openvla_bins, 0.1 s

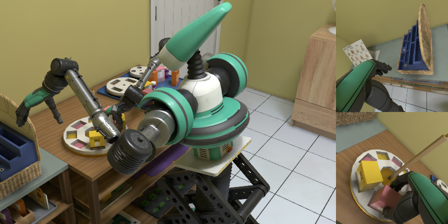R -231 73 1623, -2 86 52, -84 -30 46, 38, tips 15 20 124, 23 73 125, 6 73 125, -11 43 56, -22 42 51. L -410 27 1230, -1 86 51, 100 2 -1, 96, tips 15 12 123, 21 -106 124, 4 -106 125, -13 -107 122, -28 -104 102. Base. Camera 1753, 2 -86 -52

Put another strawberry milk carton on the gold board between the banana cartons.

128 129 128 128 128 128 62 127 121 130 129 132 128 128 131 129 128 128 128 128 128 128 128 128 128 128 128 128 255 128 128 128 128 128 128 128 128 128 128 128 128 128 128 128 128 128 128
